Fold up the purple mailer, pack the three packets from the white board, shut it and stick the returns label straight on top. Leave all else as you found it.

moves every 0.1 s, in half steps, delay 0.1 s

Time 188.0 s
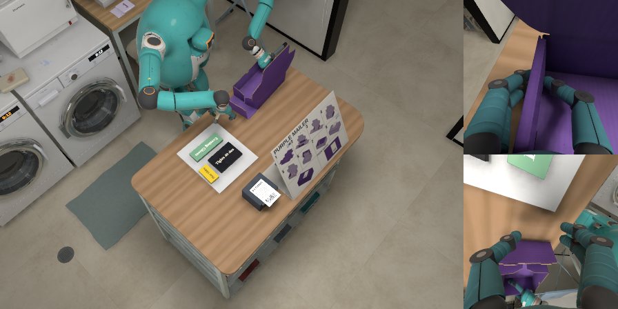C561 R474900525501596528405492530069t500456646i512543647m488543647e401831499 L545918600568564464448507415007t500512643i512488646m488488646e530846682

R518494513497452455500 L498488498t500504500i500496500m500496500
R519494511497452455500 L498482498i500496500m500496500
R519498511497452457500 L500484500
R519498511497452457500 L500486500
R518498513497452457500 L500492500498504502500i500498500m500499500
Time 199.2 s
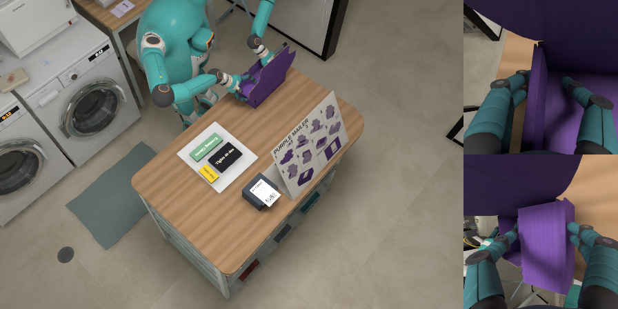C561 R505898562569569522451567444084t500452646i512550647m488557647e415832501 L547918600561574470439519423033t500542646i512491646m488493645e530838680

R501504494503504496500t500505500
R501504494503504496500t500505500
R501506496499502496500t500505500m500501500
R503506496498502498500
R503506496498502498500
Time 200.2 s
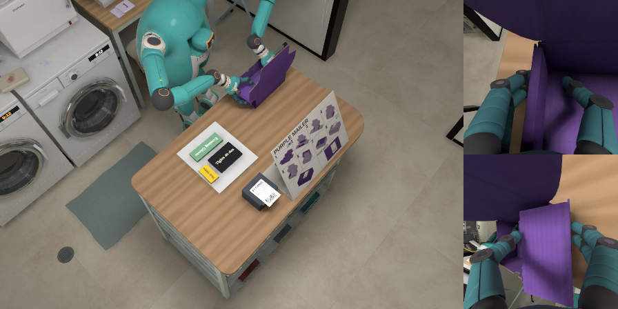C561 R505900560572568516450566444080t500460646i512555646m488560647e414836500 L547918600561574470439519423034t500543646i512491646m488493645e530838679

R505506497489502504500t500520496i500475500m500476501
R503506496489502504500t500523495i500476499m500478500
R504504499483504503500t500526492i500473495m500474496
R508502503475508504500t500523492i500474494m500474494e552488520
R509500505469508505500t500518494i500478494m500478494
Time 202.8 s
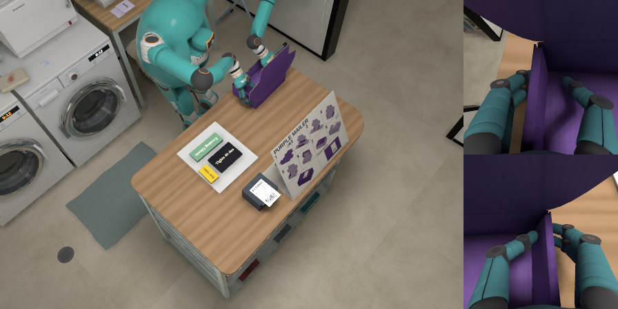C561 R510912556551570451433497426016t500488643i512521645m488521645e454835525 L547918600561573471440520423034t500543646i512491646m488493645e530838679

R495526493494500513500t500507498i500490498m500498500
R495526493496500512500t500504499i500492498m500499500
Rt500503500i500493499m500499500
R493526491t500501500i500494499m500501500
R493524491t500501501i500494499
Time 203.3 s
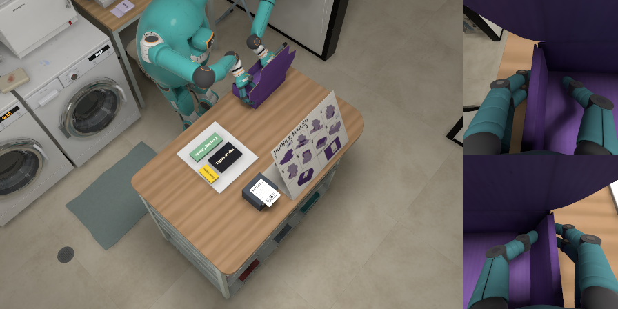C561 R510912556547571448434489426017t500488643i512522646m488521645e456835527 L547918600562573471440520423034t500543646i512491646m488493645e529839679

Rt500501500i500495499m500501500
Rt500509497i500489497m500495499
R495518491498500502500t500519492i500482494m500488496
R493516491500500500500t500520491i500481494m500487496
R492516489507500497500t500520491i500481493
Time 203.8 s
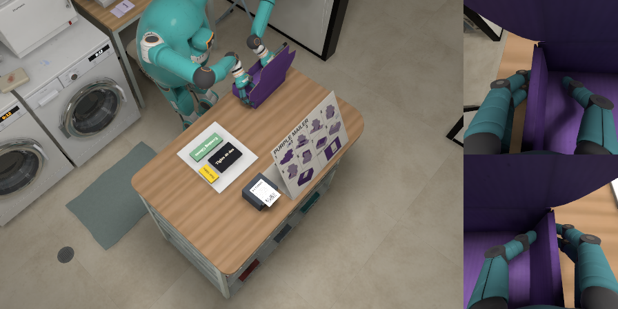C561 R510913556547571448434489426018t500486643i512521646m488520645e457836527 L547918600561573471440520423034t500543646i512491646m488493645e530839679

R490516486511500496500t500521490i500480493m500488496
R490516486511500496500
R490516486511502496500t500522489m500488496
R488516486511502496500t500523488i500481493
R488516484511502496500
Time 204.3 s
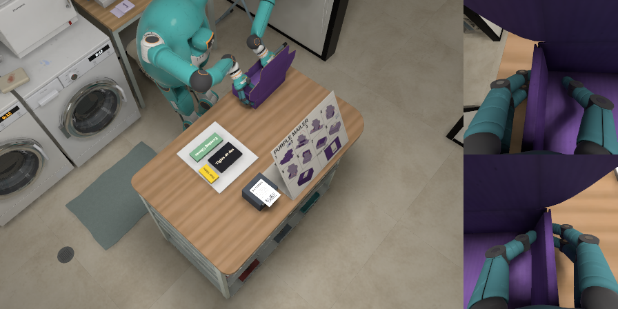C561 R510913555553571454434500425015t500486643i512519646m488518645e453836523 L547918600561573471440520423034t500543646i512491646m488493645e530839679

R488516484511502494500t500525487 Lt500498502
R488516484511502494500 Lt500495502
R488516484511502496500t500525487i500484494
R490516484509502497500 Lt500496502
Ri500486495 Lt500498501
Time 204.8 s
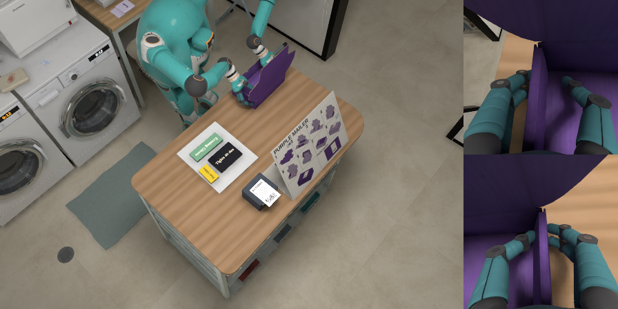C561 R509913555559571460435512425015t500485644i512516645m488518644e447838517 L546918599561574470439519423033t500542647i512491646m488493645e530838679

L499526506t500499501
R492516487
hold
R492514487504504501500e491500493
R490512484509504497500e484502485
R490510484511502494500e477506480
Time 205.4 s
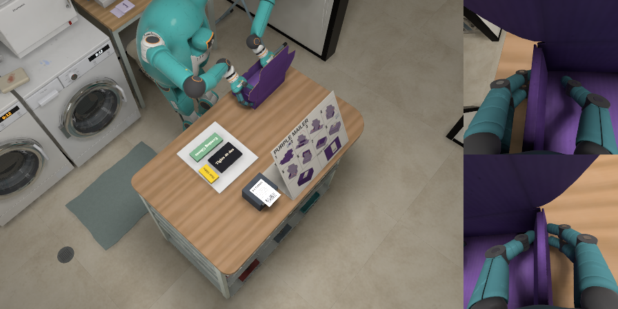C561 R509913555561570463436516425015t500484644i512515645m488517644e446838517 L546917599561574470439519423033t500542647i512491646m488493645e529838679

R490508486511502494500t500527485i500488496
R494506487511504494500
R496504489513504492500 Lt500507500
R495504491511502494500t500528484i500490497 Lt500510499
Lt500510499
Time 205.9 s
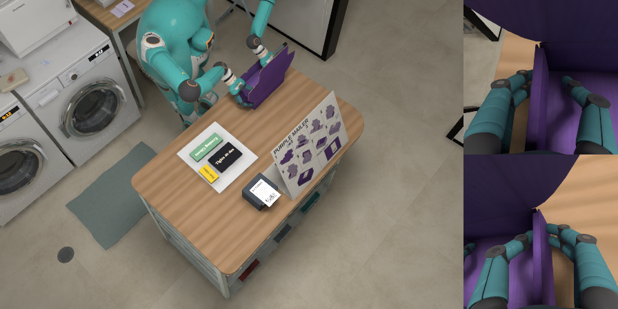C561 R508913554566569469437528428015t500484644i512514645m488518644e441839512 L546918599561574470438519424033t500543647i512492645m488495644e530838679

Lt500509500
Lt500506500
Rt500526485 Lt500503501
Rt500513494i500495498m500494498 Lt500500501
Rt500499500i500500501m500500501 Lt500497502
Rt500498500i500502500m500502500 Lt500495502
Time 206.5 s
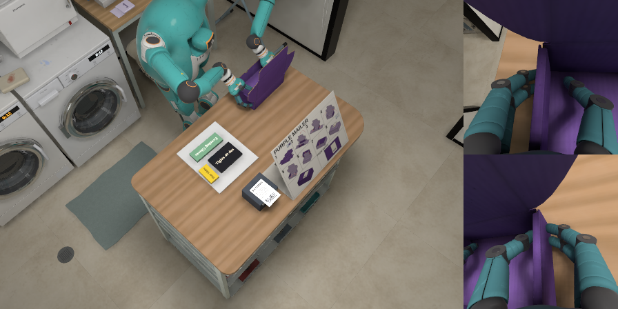C561 R508913553566569470437529428015t500485644i512515645m488519644e440839512 L546917599561574470439520424034t500545646i512493645m488496644e530838679

Ri500503500 Lt500495502
Rm500502500 Lt500497502
Rm500501500 Lt500501501
R505502497495500505500m500498500 Lt500505501
R508500499488498512500m500496500 Lt500509500
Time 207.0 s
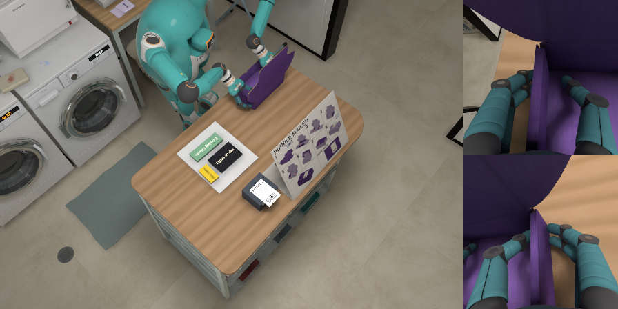C561 R507913553566569469437529428022t500480645i512518645m488521645e440839511 L545917599560574470438519424032t500543648i512492645m488495644e529838679

R512500502483498518500t500503499 Lt500511499
R510502503483498520500
R510506503483498518500t500502499 Lt500511499
R508510501486500514500i500499500m500497499 Lt500510499
R506512501488500512500 Lt500509499
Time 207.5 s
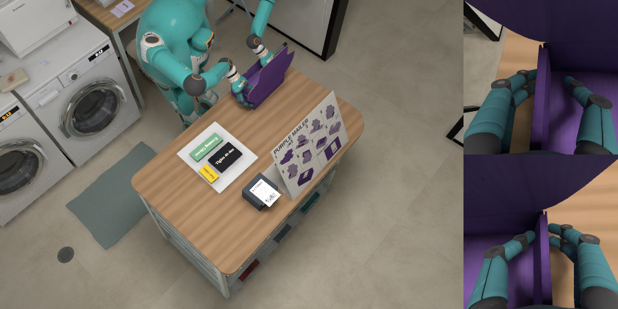C561 R509913553555573460435507424019t500483644i512519645m488519645e447836517 L546917600561574470439520423035t500546647i512493645m488496644e529838679

R504514501488500514500m500496499 Lt500507500
R504516503488500514500e528498529 Lt500504500
R504516503488500512500t500501500i500497500m500496499 Lt500502501
R504516501490500511500t500501500i500496499 Lt500500501
R502512500m500495499 Lt500498502
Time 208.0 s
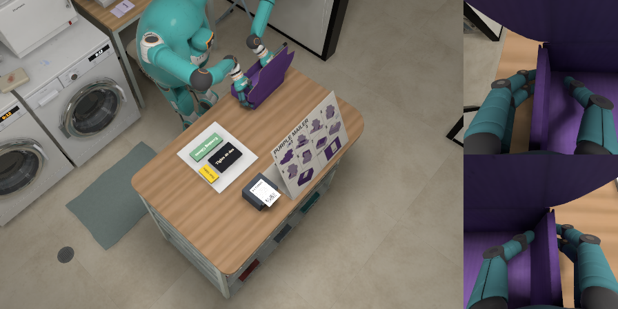C561 R509915554547573451435491425020t500482644i512520646m488519645e454835524 L546917599561574470439519423034t500545646i512493645m488496644e530838679

Ri500494499 Lt500497502
hold
Rt500498501i500498500m500500501 Lt500500501
R502508500t500509497i500493498m500495499 Lt500504501
R502504498t500519492i500485495m500487496 Lt500507500
R500500498504500499500t500527487i500479492m500481493 Lt500510500
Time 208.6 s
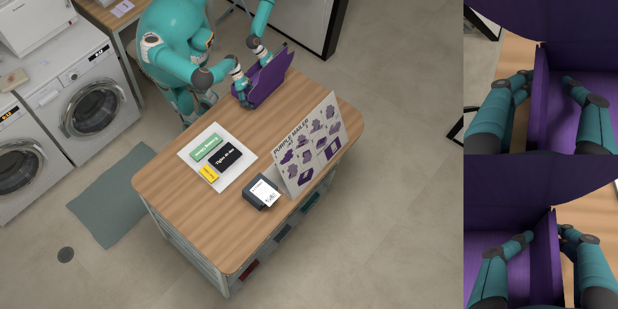C561 R509915554546574450435489425022t500480645i512520646m488519645e455835525 L545917599560574470438519424032t500543648i512493645m488495644e530838679

R499500496507500495500 Lt500511499
R499500496507498493500i500479492m500481493
R498500498509498493500t500524488i500480492 Lt500510499
R500500500511500494500t500522489i500481493m500482493 Lt500508500
R502500502511500492500t500516492i500482493m500482493 Lt500507500
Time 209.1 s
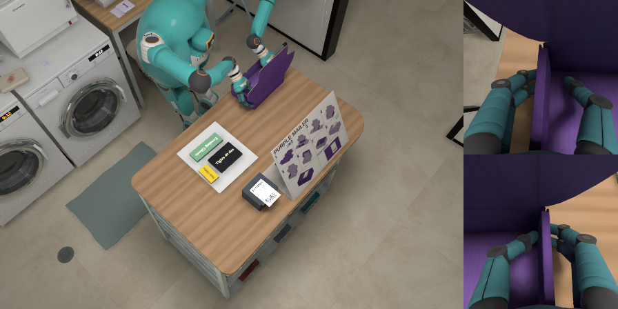C561 R508915553549574454435496424004t500492641i512513644m488512644e452835522 L546917600561574470439519423035t500546647i512493645m488496644e530838679

R502500500509500491500 Lt500504500
R502500500509498491500t500517491m500482492 Lt500503501
R502500500511498492500i500484493 Lt500501501
R502500498511500492500 Lt500499501
R500500498511500492500 Lt500499501
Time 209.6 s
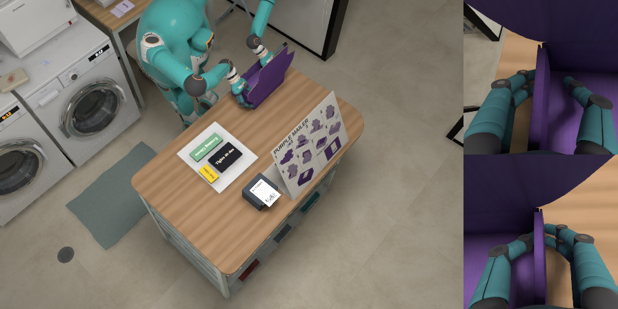C561 R508915552555574461435508424004t500491642i512511645m488512644e447836517 L546917599561574470439520424033t500545647i512493645m488496644e530838679

R500500498511500492500
hold
R502502498503500496500
Rt500520489i500487494 Lt500501501
Lt500502501
